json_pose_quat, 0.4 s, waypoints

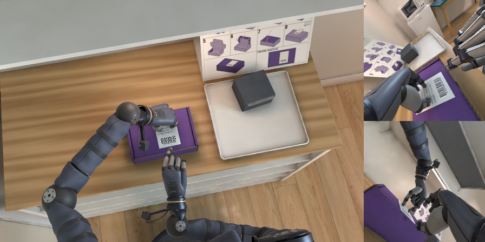R 435 -8 909, 83 -31 -47, 52 7 85, 27, tips 15 18 125, 15 76 125, 6 44 75, -10 40 66, -21 39 60. L 546 -12 884, 1 -1 -100, -5 100 -1, 13, tips 13 -27 124, 15 -67 125, 7 -44 73, -10 -41 64, -21 -39 58. Base. Camera 151 39 2115, 31 -9 -95, -25 -97 1
{"right": {"position": [0.435, -0.008, 0.909], "rotation": [0.455, 0.638, 0.574, 0.238], "gripper": 0.027, "thumb": [0.015, 0.018, 0.125], "index": [0.015, 0.076, 0.125], "middle": [0.006, 0.044, 0.075], "ring": [-0.010, 0.040, 0.066], "little": [-0.021, 0.039, 0.060]}, "left": {"position": [0.546, -0.012, 0.884], "rotation": [0.007, -0.025, 1.000, -0.003], "gripper": 0.013, "thumb": [0.013, -0.027, 0.124], "index": [0.015, -0.067, 0.125], "middle": [0.007, -0.044, 0.073], "ring": [-0.010, -0.041, 0.064], "little": [-0.021, -0.039, 0.058]}, "base": [0.000, 0.000, 0.000]}

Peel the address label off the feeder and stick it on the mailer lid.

{"right": {"position": [0.408, -0.016, 0.918], "rotation": [0.453, 0.645, 0.569, 0.235], "gripper": 0.029, "thumb": [0.015, 0.017, 0.125], "index": [0.015, 0.077, 0.125]}, "left": {"position": [0.508, -0.011, 0.877], "rotation": [-0.001, -0.020, 1.000, -0.003], "gripper": 0.015, "thumb": [0.015, -0.026, 0.125], "index": [0.015, -0.068, 0.125]}}
